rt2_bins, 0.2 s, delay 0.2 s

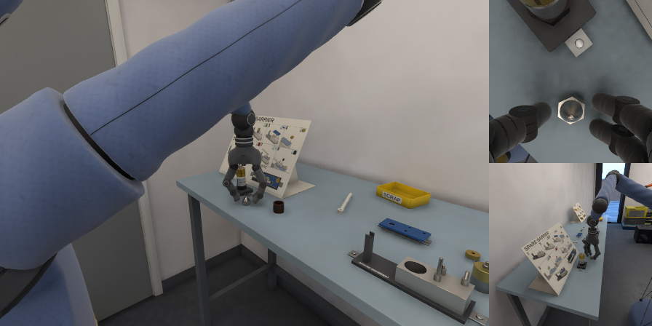R 679 39 31, -1 0 -100, 68 -73 0, 41, tips 0 -32 176, 15 32 178, -15 32 178. Base. Camera 141 -574 389, 63 72 -28, 74 -67 -3

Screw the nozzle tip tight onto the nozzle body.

0 128 128 126 128 126 128 200 128 131 128 128 126 127 128 126 127 128 128 128
